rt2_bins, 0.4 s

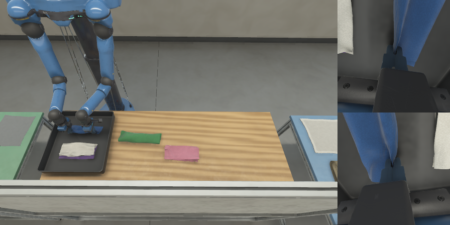R 501 -107 44, 1 0 -100, 100 0 1, 4. L 500 65 44, 1 0 -100, -100 0 -1, 4. Base. Camera 1114 622 1278, -54 0 -84, -1 100 1

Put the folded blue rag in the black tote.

0 143 128 124 128 135 128 251 143 128 124 128 134 128 250 128 128 128
